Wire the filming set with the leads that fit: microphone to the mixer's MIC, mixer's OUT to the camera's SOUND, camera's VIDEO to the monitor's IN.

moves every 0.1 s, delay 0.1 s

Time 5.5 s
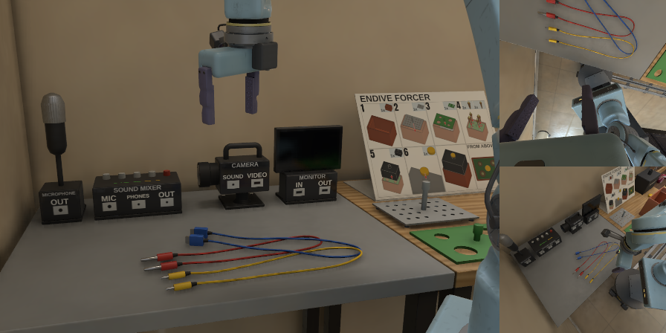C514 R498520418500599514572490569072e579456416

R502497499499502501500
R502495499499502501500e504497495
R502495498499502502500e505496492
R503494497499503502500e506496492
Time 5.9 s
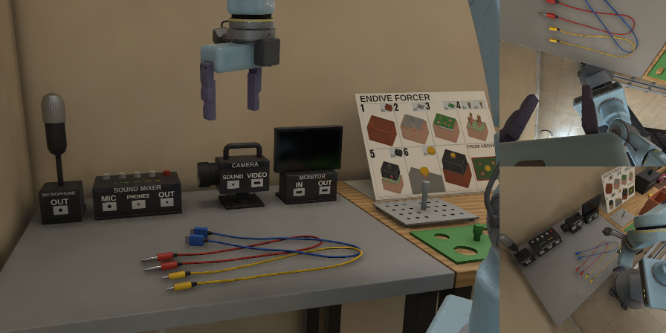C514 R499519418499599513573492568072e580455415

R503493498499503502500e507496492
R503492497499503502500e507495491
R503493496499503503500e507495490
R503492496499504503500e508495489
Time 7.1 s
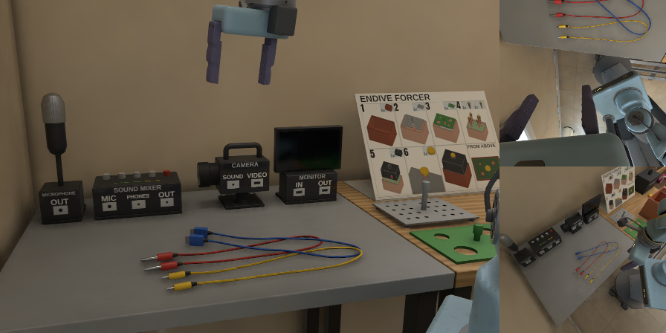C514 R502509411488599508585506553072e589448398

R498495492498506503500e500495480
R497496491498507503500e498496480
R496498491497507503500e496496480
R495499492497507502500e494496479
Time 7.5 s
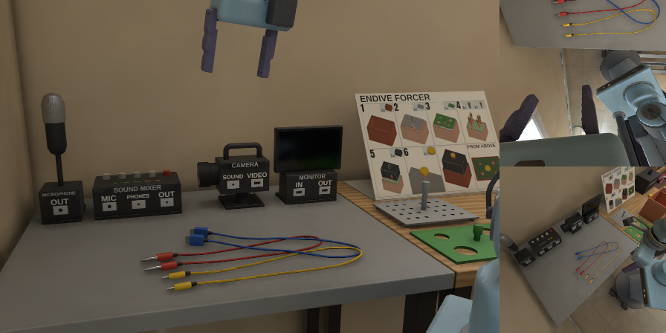C514 R501506407484599507589511544072e589446390

R493501492497507502500e492497480
R491502492497507502500e491497481
R491504494497507502500e489497482
R490506495497508502500e487498483
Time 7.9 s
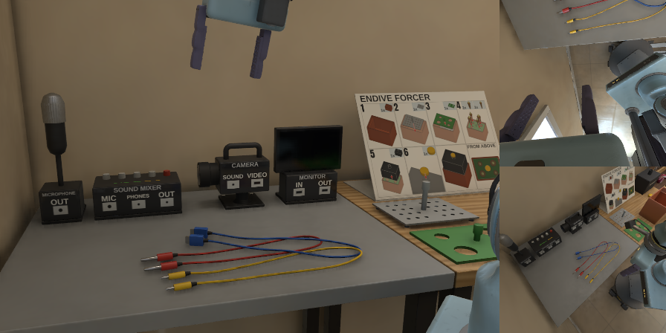C514 R498507404482598504593516533072e586445381

R489508496496509502500e485499484
R488509497496509502500
R487511499496509501500
R486512500495509501500
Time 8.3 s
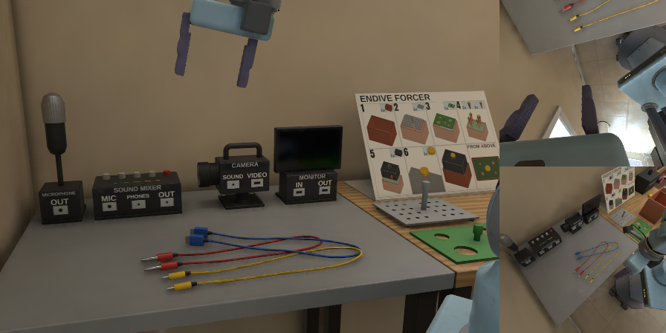C514 R494510402479598501596520520072e579444374

R485514502495509502500e480502492
R486516504495509502500e480503496
R486518506495510501500e477504498
R485519506494511501500e477504500
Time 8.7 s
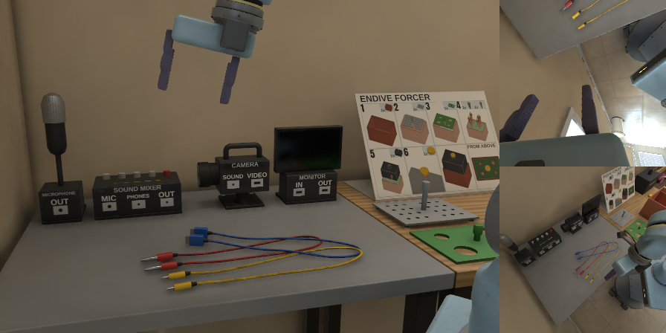C514 R488516403477597497597523505072e570445370

R486519508494511501500e477505503
R488520511494511501500e478505505
R488521512494511501500e478506507
R489522513493511501500e479506510
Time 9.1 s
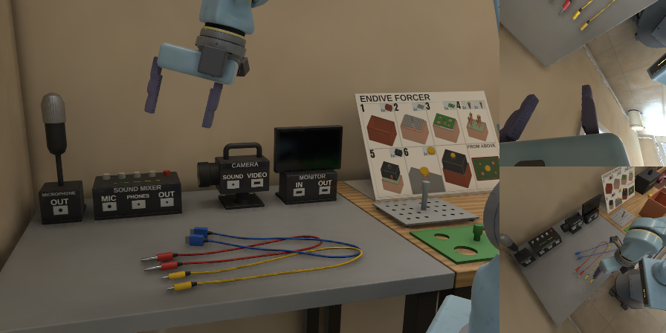C514 R481525407475597492596524486072e560447371

R489523514493512502500e480507512
R491522515493512502500e481507513
R492522516493512501500e482508515
R493523517493512501500e483509518
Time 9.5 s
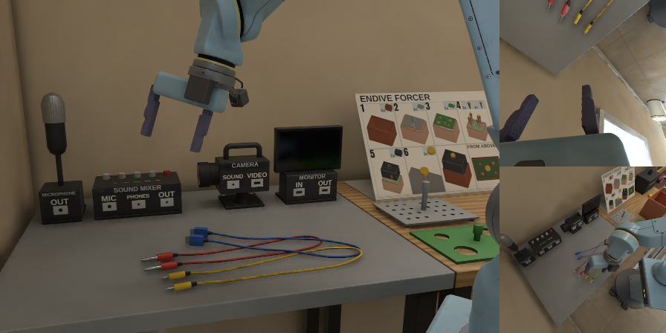C514 R477535413471595487591523467072e550450376

R494522517493512502500e486508519
R495521517493512502500e487508519
R496521519493512501500e488509520
R497520518494512501500e490509521
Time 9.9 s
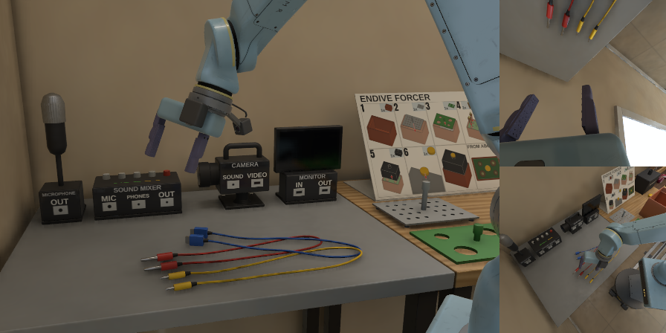C514 R474545420466592482583520448072e544454385

R499519518494512502500e493509521
R499519517493511502500e494509521
R500518517494511502500e494509521
R501516517494511501500e496508520
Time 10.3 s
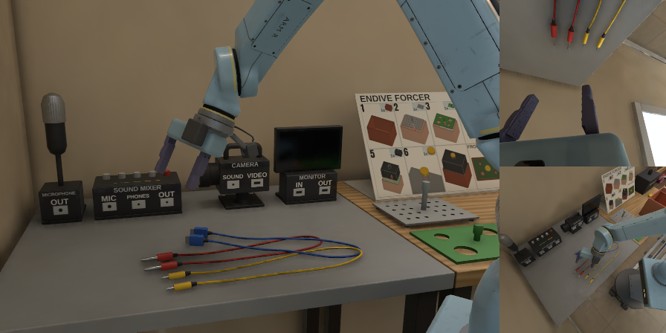C514 R473554428461590479572515432072e540458394

R502516516494511501500e497509520
R501515516495510502500e499508519
R502513514495509502500e500508518
R503512514495509501500e500507517
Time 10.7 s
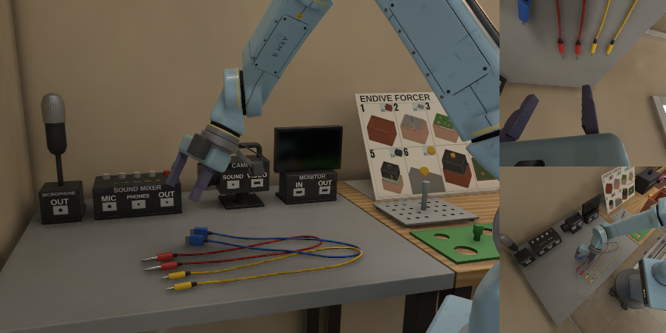C514 R473561436456587478559510420072e539462403

R502512513496508501500e500507516
R502510511496508501500e501506515
R503510510496507501500e502506513
R503508510497506501500e502506512
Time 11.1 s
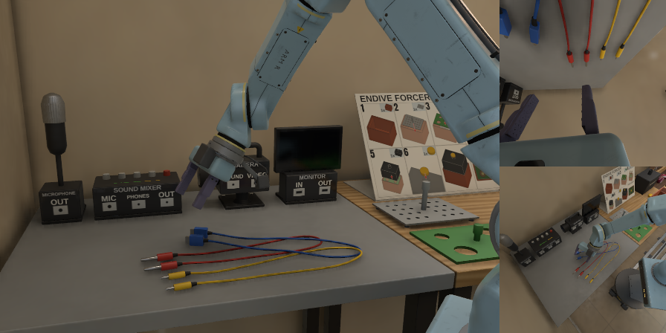C514 R475566441451585478548505412072e539465410

R502507509497506501500
R502506507497505501500
R502505506498504501500
R502504504499503501500
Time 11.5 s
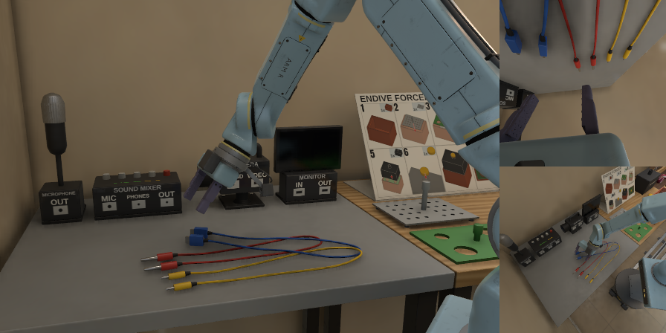C514 R476569445448583479540501408072e539467415

R501503503499502500500
R501502503499501500500
Re503501504
hold
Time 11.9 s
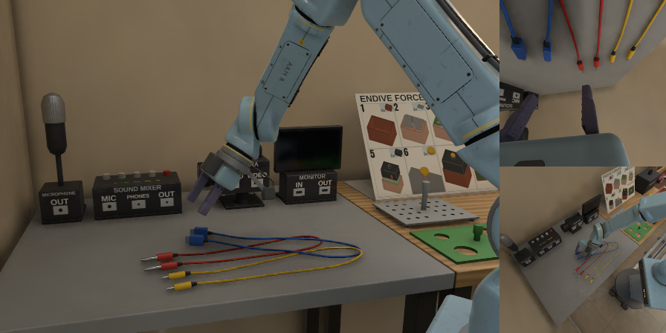C514 R476571447447582479537500407072e540468416

hold
hold
R498507499500501500460
R496513498500501500460
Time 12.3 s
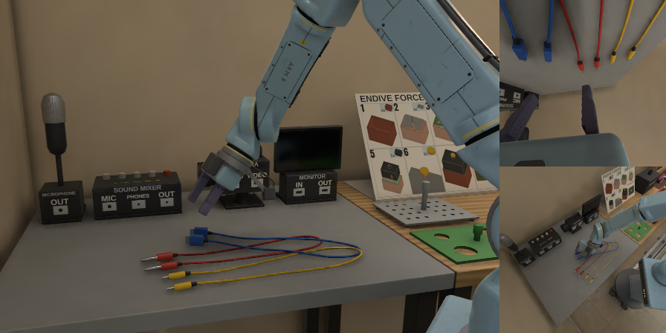C514 R476571447447582479537500407072e540468417

R495514498500500500460
R497512498500500500464
R498507499
hold
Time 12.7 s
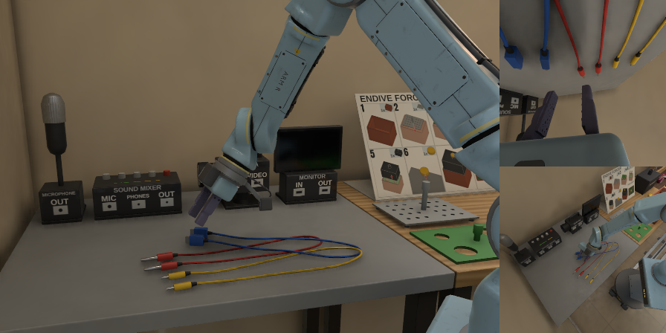C514 R475576446447582479536500407033e538471419

hold
R500500500
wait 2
R492507496
R482514492500501500500
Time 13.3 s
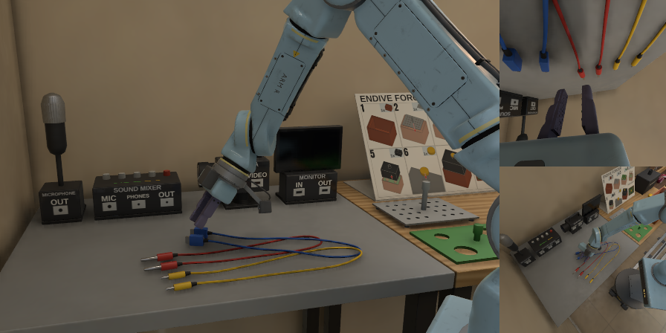C514 R474577446447582479536500407024e538471420

R476519490
R477519490
R482517492
R487514494
